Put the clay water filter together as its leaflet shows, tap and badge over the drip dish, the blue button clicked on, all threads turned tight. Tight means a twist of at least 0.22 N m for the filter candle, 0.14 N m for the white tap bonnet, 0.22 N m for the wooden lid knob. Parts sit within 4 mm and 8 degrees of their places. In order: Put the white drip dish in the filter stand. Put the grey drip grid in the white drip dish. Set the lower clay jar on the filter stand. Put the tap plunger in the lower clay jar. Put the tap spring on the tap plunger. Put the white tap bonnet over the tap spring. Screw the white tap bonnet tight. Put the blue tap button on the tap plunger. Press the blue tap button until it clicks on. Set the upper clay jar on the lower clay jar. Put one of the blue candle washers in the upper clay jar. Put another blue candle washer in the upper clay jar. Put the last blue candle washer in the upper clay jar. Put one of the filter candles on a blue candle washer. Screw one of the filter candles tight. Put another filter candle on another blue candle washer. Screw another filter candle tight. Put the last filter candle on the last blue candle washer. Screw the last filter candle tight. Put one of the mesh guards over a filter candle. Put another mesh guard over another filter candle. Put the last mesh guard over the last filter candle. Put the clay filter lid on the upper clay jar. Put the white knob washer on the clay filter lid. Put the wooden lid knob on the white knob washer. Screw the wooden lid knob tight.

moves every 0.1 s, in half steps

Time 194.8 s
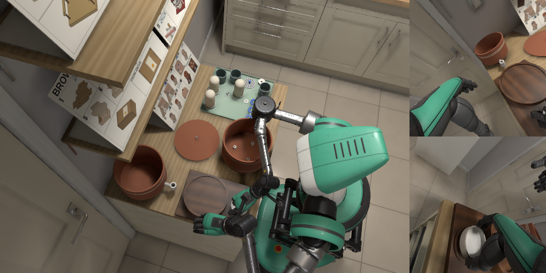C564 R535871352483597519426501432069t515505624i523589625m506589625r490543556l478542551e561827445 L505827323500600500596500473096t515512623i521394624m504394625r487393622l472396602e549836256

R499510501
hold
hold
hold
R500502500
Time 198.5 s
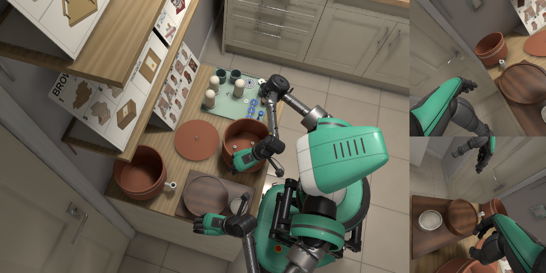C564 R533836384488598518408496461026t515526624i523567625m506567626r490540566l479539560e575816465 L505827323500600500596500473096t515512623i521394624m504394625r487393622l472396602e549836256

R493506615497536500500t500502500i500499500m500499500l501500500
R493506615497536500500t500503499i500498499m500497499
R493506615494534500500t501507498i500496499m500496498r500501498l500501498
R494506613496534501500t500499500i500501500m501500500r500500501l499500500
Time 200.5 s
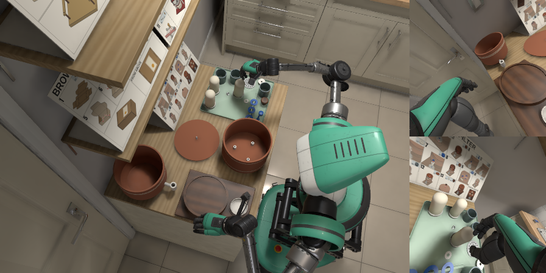C564 R549844498500600503436498577022t515528624i524566625m506566625r490540566l479539559e646824488 L505827323500600500596500473096t515512623i521394624m504394625r487393622l472396602e549835256

R533536589497536500500
R528556574497528500500e521504496
R523578559497518500500e523508494
R516588541
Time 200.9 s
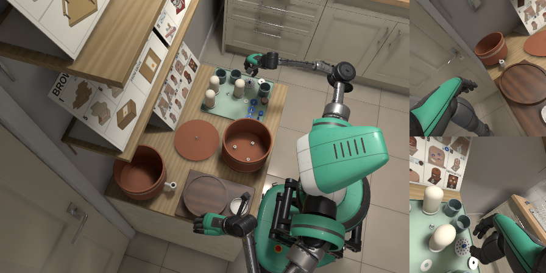C564 R555855514500600499452500588022t515528624i524566625m506566625r490540566l479539559e651825486 L505827323500600500596500473096t515512623i521394624m504394625r487393622l472396602e549836256

R508586520501504501500
R504572504
R501554499
R499532499
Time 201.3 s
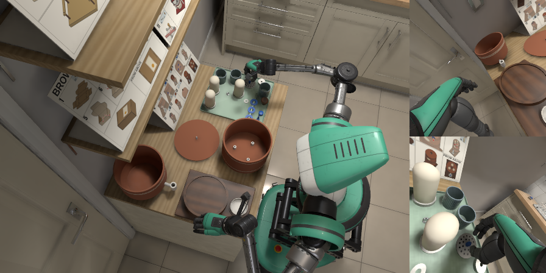C564 R556870517500600500454500589022t515528624i524566625m506566625r490540566l479539559e654825485 L505827323500600500596500473096t515512623i521394624m504394625r487393622l472396602e549835256

hold
R500500500
hold
hold
hold
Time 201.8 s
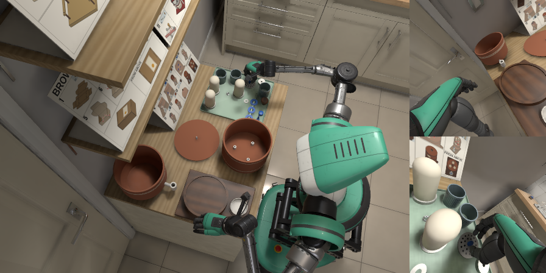C564 R556872517499600500454500589022t515528624i524566625m506566625r490540566l479539559e654825485 L505827323500600500596500473096t515512623i521394624m504394625r487393622l472396602e549835256

R500512497
R500526497
R500528497
R501520499t500503500i500499500m500497500
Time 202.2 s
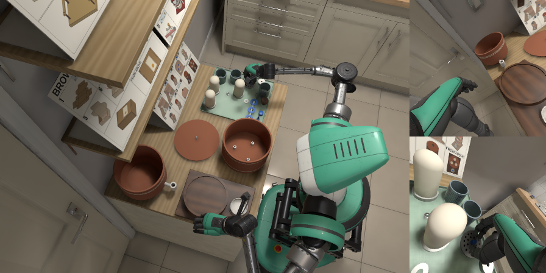C564 R556876516499600500454500589022t515528624i524566625m506566625r490540566l479539559e654825485 L505827323500600500596500473096t515512623i521394624m504394625r487393622l472396602e549836256

R501510499t500505500i500497500m500495500
Rm500495500
R500500500t500504500i500496500m500495500
Rt500504500i500496500m500495500
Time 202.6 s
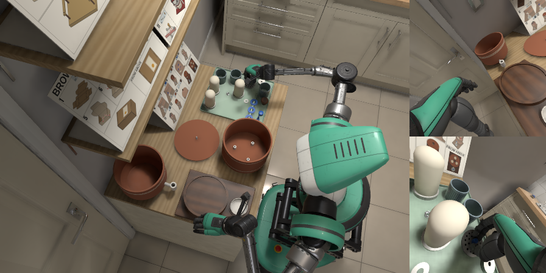C564 R556878516499600500454500589012t516534624i524562625m506560626r490540566l479539559e654825485 L505827323500600500596500473096t515512623i521394624m504394625r487393622l472396602e549835256

Rm500495500
Rt499504500i500496500m500494500
Rt499499500i500496500m500499499
Ri500496500m500500499
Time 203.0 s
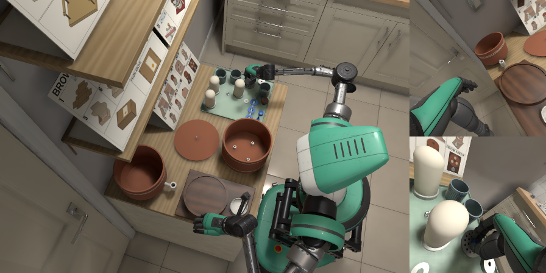C564 R556878516499600500454500589007t515535625i524558625m506556626r490540566l479539559e654825485 L505827323500600500596500473096t515512623i521394624m504394625r487393622l472396602e549835256

Ri500496500
Ri500496500
Ri500495500
Rt500502500i500499500
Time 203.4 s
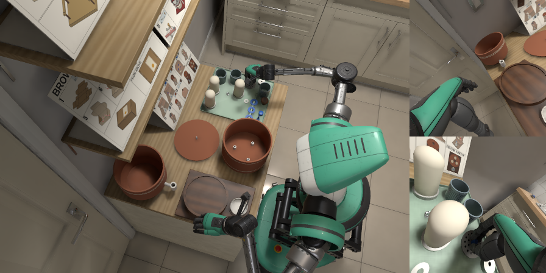C564 R556878516499600500454500589006t515533625i524553626m506557625r490540566l479539559e654825485 L505827323500600500596500473096t515512623i521394624m504394625r487393622l472396602e549835256

Rt501507498i499499499m500498499r500500499l500500499
Rt501509498m500497499r500500497l501500497
R500496500i499498499
R500486500t501507498i499496499m500496499r500500497
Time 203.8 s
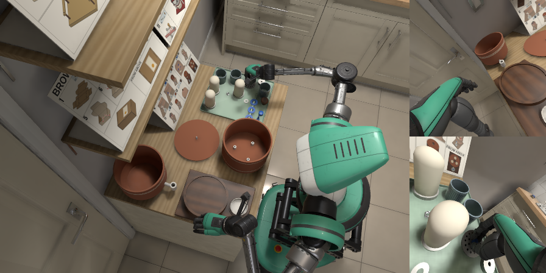C564 R556877516500600500454500589004t515536624i524555625m506557625r490540563l479539557e654825485 L505827323500600500596500473096t515512623i521394624m504394625r487393622l472396602e549835256

R500458500t501508497i499495498m500495498r500500497l500500498
R500430500l500500498
R500406494t501509497i499494498m499494497r500500497l500501498
R499394487m499495498r500500497l501501498
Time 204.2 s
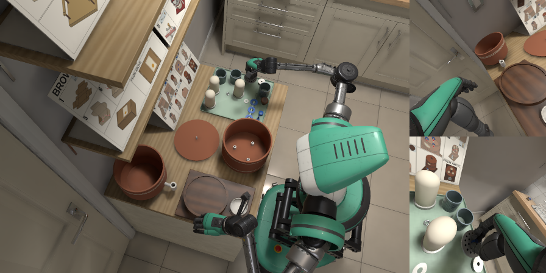C564 R556862515499600500454499589003t515536624i524554625m506556625r491540560l479540554e654824485 L505827323500600500596500473096t515512623i521394624m504394625r488393622l472396602e549835256

R496390473
R491398455499498499500t501512497i499494498m500494498r500501498l500501498
R490414431499488499500t501513496m500494497
R489432412499480499500t501514496m500493497r499501498l500501498
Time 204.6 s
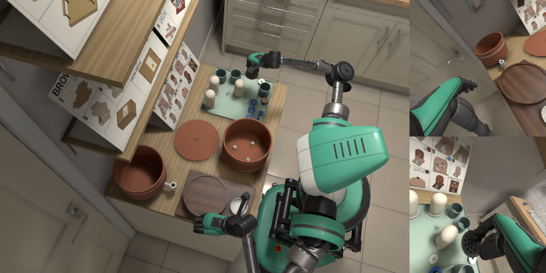C564 R555843505500600500449500586002t515537624i524553625m506555625r491541557l479541552e649824487 L505827323500600500596500473096t515512623i521394624m504394625r488393622l472396602e549835256

R487454400500476500500i498494497r499501499l500501499
R486472393500476500500
R484484388500476500500r500502499
R483490387499478499500
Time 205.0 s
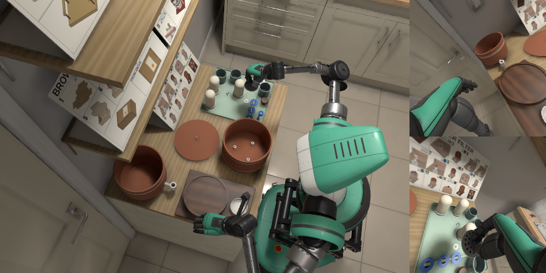C564 R552837483499600501436499577002t515537624i524553625m506556625r490542556l478542551e644824488 L505827323500600500596500473096t515512623i521394624m504394625r487393622l472396602e549835256

R483494387499480499500
R484496385499480499500e443496509
R484494385500478500500e436490507
R484494385499478501500
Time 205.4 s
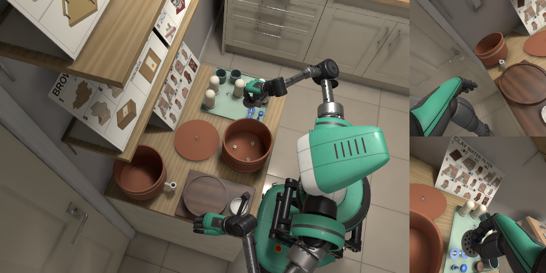C564 R549836459500600501425499566002t515537624i524553625m506556625r490543556l478542551e632823490 L505827323500600500596500473096t515512623i521394624m504394625r487393622l472396602e549835256

R483496387499480499500
R483494387499480499500
R484492385499478499500e407482486
R486492387499478501500e418468480
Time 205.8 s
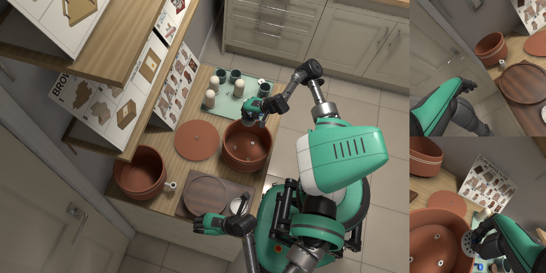C564 R546835436500600500416500555002t515537624i524553625m506556625r490543556l478542551e614821488 L505827323500600500596500473096t515512623i521394624m504394625r488393622l472396602e549835256

R486492387499480501500e425448473
R486494387497480500500e434434465 Le500500500
R484492388499480499500e438426458
R484494388500478500500t500512496m499492496e431440448
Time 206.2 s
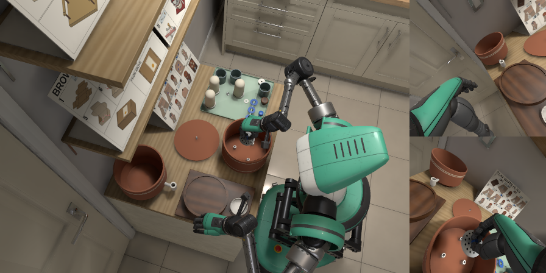C564 R543834413500600501409500542002t515537624i524553625m506556625r490543556l478542551e599808481 L505827323500600500596500473096t515512623i521394624m504394625r488393622l472396602e549835256

R483494387499478501500e424458441
R484494385499478501500e421470435
R484492388499480501500e428470431
R486492387499480501500e433472425
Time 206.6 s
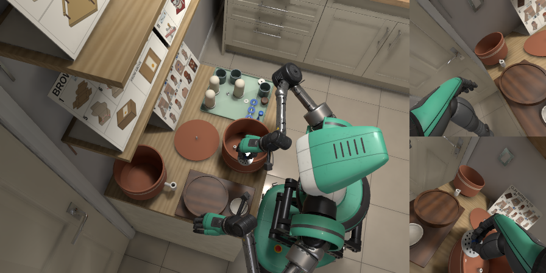C564 R540833390500600501404500528002t515537624i524553625m506555625r490543556l478542551e583800467 L505827323500600500596500473096t515512623i521394624m504394625r487393622l472396602e549835256

R486494387499480501500e439476419
R486500387500478500500e445482419
R484512391499476499500e452490421
R484528394497476500500
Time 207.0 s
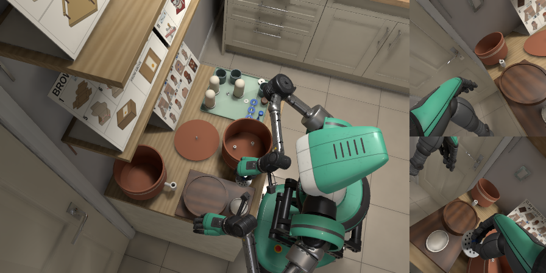C564 R537833370501600501401500515002t515537624i524553625m506555625r490543556l478542551e572796450 L505827323500600500596500473096t515512623i521394624m504394625r487393622l472396602e549836256

R487552408499480501500
R491574424499486501500
R494594449
R496604470
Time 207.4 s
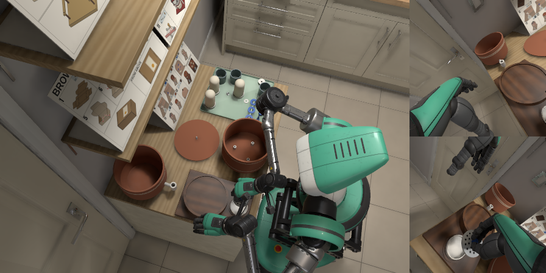C564 R535850353500600501400500505002t515537624i524553625m506555625r490543556l478542551e564800438 L505827323500600500596500473096t515512623i521394624m504394625r487393622l472396602e549836256

R497600489e483536489
R500586497e484544496
R501564501
R501548501500498500500t499510496i499496499m500493496
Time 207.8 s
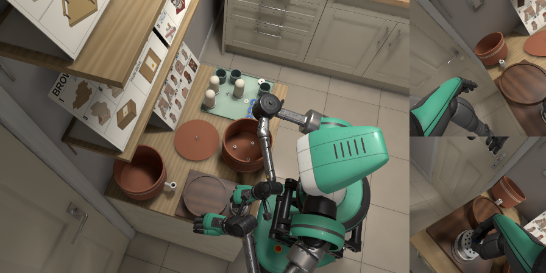C564 R535865352500600500400500505002t515537624i524553625m506555625r490543556l478542551e560809436 L505827323500600500596500473096t515512623i521394624m504394625r488393622l472396602e549835256

R500524500t499508497i499497499m500494497
hold
hold
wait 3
R500500500
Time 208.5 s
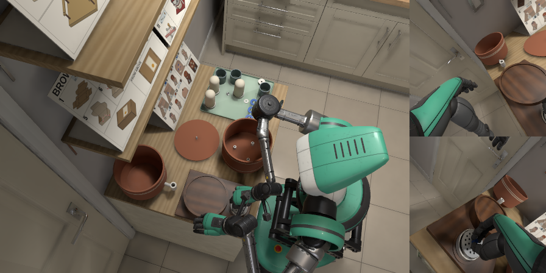C564 R535868352500600500400500504003t515537624i524553625m506555625r490543556l478542551e560810436 L505827323500600500596500473096t515512623i521394624m504394625r487393622l472396602e549835256

R500502500
R501506499
R501508499
R500508500
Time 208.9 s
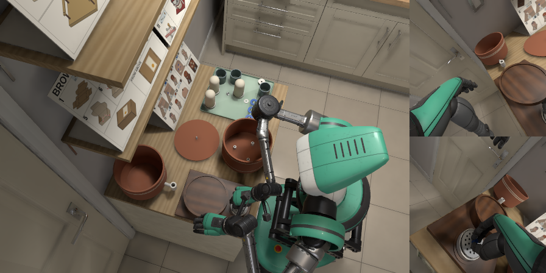C564 R535869351500600500400500504003t515537624i524553625m506555625r490543556l478542551e560811436 L505827323500600500596500473096t515512623i521394624m504394625r487393622l472396602e549835256

R500508500
R501508501
R501510501
R500510500
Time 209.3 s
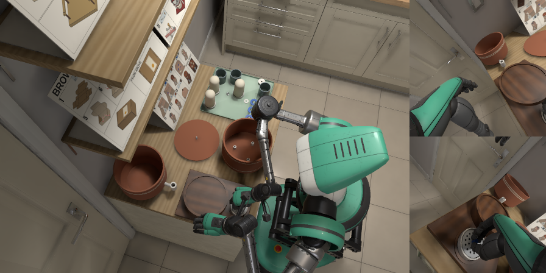C564 R535871352500600500400500504003t515537624i524553625m506555625r490543556l478542551e560812436 L505827323500600500596500473096t515512623i521394624m504394625r487393622l472396602e549835256

R500510500
R501508499
R501508499
hold
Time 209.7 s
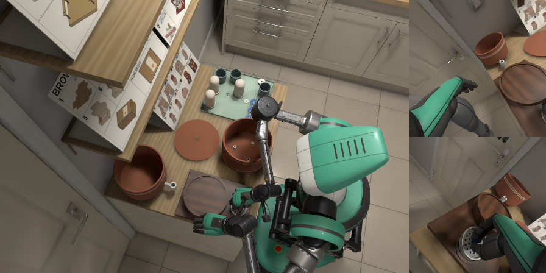C564 R535873351500600500400500504003t515536624i523553625m506555625r490543556l478542551e559813436 L505827323500600500596500473096t515512623i521394624m504394625r488393622l472396602e549835256

hold
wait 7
Lr500503501
Li501500500m501500500r500525500l501510505
Li502500500m502500500r501555484l504540505
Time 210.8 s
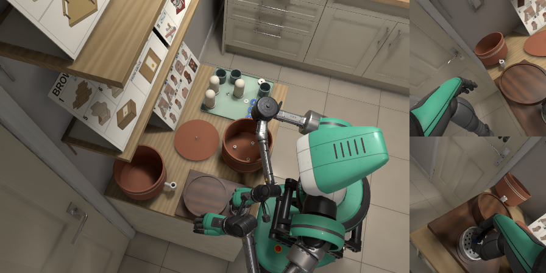C564 R535873351500600500400500504003t515536624i523553625m506555625r490543556l478542551e559813436 L505827323500600500596500473096t515512623i521394624m504394625r488395622l472396602e549835256

Li502500500r502559458l507562483
Lr502537446l506552457
Lr501512463l503524456
Rt498509497 Lr501501485l500502475
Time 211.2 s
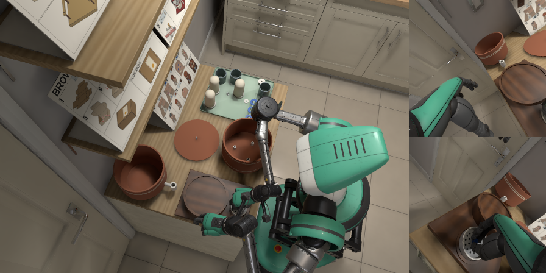C564 R535873351500600500400500504003t515536624i523553625m506555625r490543556l478542551e559813436 L505827323500600500596500473096t515512623i523394624m506394625r490460574l479462576e549835256

Lr500500496l500499491
Rt499506498i500498499m500496498 L496500501499502501500t500497501i501506501m500503500r500500498l500499496
R501498501500498500500t500502500i500499500m500499500 L477502511496512507500t500491501i501512501m500509500e500490500
Rt500499500i500501500m500501500 L458504523494522514500t500489501i500514501m500512500e497490503
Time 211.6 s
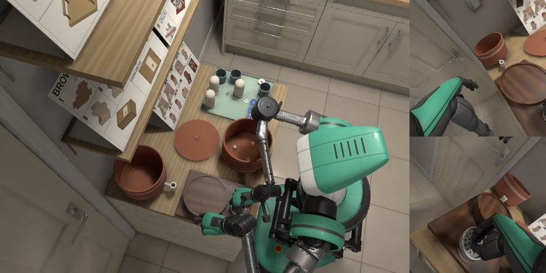C564 R535873351500600500400500504003t515536624i524553625m506555625r490543556l478542551e559813436 L504828323499600499596500471096t515511623i524399625m506396625r490460566l478461560e549835256

Rt500499500i500502500m500501500 L448506527493528518500t500489500i500512500m500512500
R500496500500502500500t500498500i500502500m500502500 L448508527492530520500t500488500i500511500m500512500
R500484500t500498500i500503500m500503500 L448506527492528520500t500488500i500511500m500512500
R499472504501500501500t500494500i500508500m500507500r500499502l500499501 L448506527492528520500t500486500i500511500m500512500
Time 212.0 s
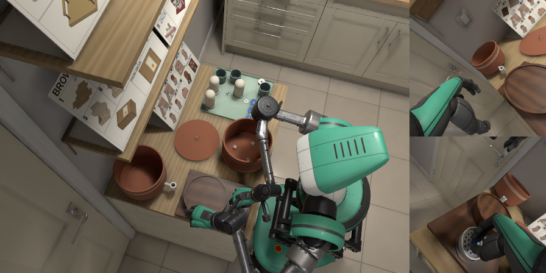C564 R535873352500600500400500504008t515534624i524556625m506558625r490543556l478542551e559812436 L493829328487599495588509453067t515495624i524415626m506411625r490460566l478461560e546836258

R490458524507490504500t500494500i500509500m500508500r500498504l500498503 L448506527492528520500t500488500i500512500m500512500
R480448542514480508500t500499500i500504500m500502500r500499503l501497504 L448506527490528518500t500489500i500512500m500512500
R469442557518474513500t500497500i500505500m500504500r500499506l501499505 L448508527490528518500t500490500i500506500m500512500
R460444559520472514500 L448506527492530520500t500492500i500505500m500505500
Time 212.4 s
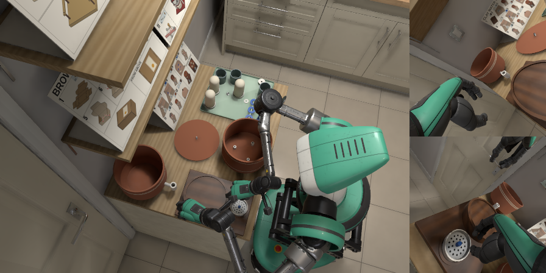C564 R531862359494599508400495492019t515529624i524563625m506564625r490541560l479539555e563807443 L481830334471595492573516434035t515479624i524431626m506429625r490460566l478461560e543839262

R449448559521472516500l500500503 L446508525492528520500t500497500m500504500
R439452558523470514500r500500502e533478549 L446508525492528520500i500501500m500501500
R428460558523470514500r500500502l500500502e530486544 L446506525492528520500t500495499i500504499m500505499r500500499l501500499
R419466555523470514500e525494540 L448506524492528520500t500498500i500500499m500501500r501500500l501500500
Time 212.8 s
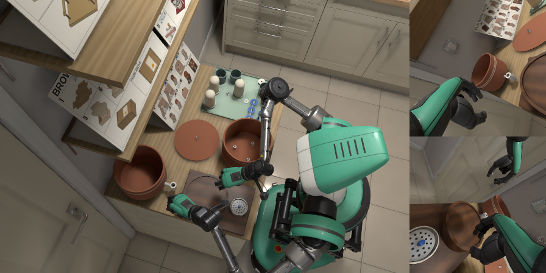C564 R518853371481596521405487470025t514527624i524567625m506567625r490541565l479539559e570803453 L469832339458590493555520419027t515475624i524433625m506433625r490460566l478461560e540841267

R412472554521472516500l500500501e521500533 L448506524492528520500t500496499i500502499m500502499l501500500
R407476551520472514500e516502524 L448508524492528520500t500501500i500498500m501498500r500500501
R404480548520472514500e510506518 L446508525493530518500
R404480548521470516500e504506513 L446506525493530518500
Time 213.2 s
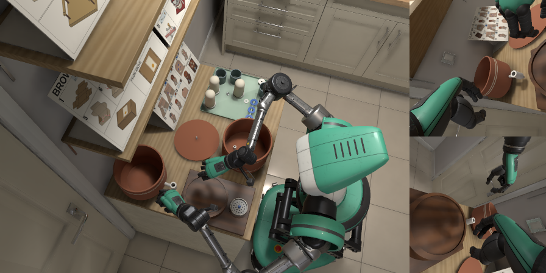C564 R499847382467590529415484450025t514527624i524567625m506567625r490541565l478539560e573803458 L457833345445584498535520409025t515473624i524433625m507433625r490460566l479461560e537843272

R405484547523470514500e504512510 L446508523492528520500
R405484547521470516500e499514504 L448508524492528520500
R405484547521470516500e494514500 L446506525490528518500
R404484548521470516500e493510496 L445506524490528518500
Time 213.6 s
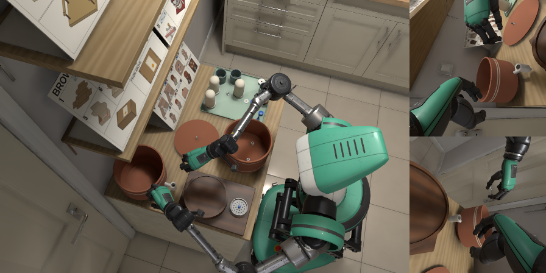C564 R481844391453582533427485433025t514527624i524567625m506567625r490541565l478539560e573805459 L447834349437577504516518403026t515474624i524433625m507432625r490460566l479461560e533843279

R405488547521470516500e486514489 L446510523492528520500
R404484548521470516500e483512483 L446508523492528520500
R405484547521470516500 L446504523492528520500
R407484545521470516500 L446508523490528518500
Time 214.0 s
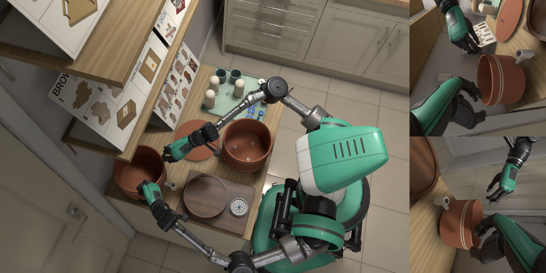C564 R461840401438571534444490418025t514527624i524567625m506567625r490541565l478539560e570808456 L436835355429569513494512401026t515474624i524433625m507432625r490460566l479461560e529841289

R411488544520472514500 L445508521489528520500
R418486540518474513500 L445508521490528518500
R434488530516478510500 L449506520492524517500
R453492521511484508500 L460504517493520516500
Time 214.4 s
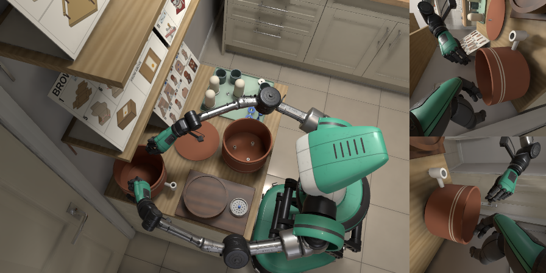C564 R441836410425560529462498407025t514527624i524567625m506567625r490541565l478539560e563815447 L423837360424560525471503404026t515474624i524433625m507432625r490460566l479461560e525834303

R476496513 L480502508496512510500
R493498504503496503500
hold
hold
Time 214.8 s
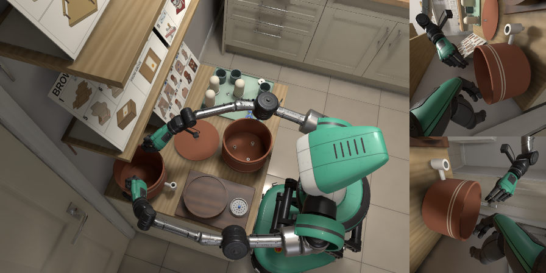C564 R438836412423557528466500406025t514527624i524567625m506567625r490541565l478539560e561817444 L420837362423557528466500406026t515474624i524433625m507432625r490460566l479461560e524830308

L500500500
hold
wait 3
R500502500 L500502500
R503520500 L501518501
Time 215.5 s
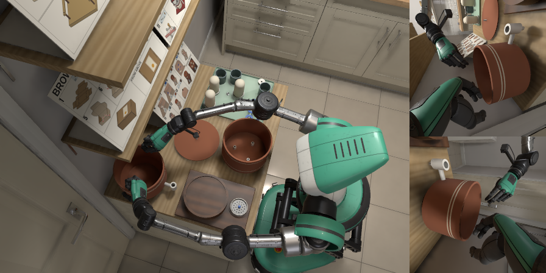C564 R438836412423557528466500406025t514527624i524567625m506567625r490541565l478539560e561818444 L420837362423557528466500406026t515474624i524433625m507432625r490460566l479461560e524830308

R503542500 L501538504
R503558500e506518514 L500552503
R501558501 L500550503
R503548500 L501542501
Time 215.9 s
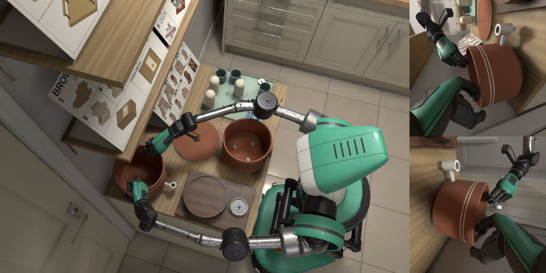C564 R438846412423557528466500406025t514527624i524567625m506567625r490541565l478539560e562821446 L420847362423558528466500406026t515474624i524433625m507432625r490460566l479461560e525836307

R503534500 L503530500
R501518499 L501516499
hold
hold
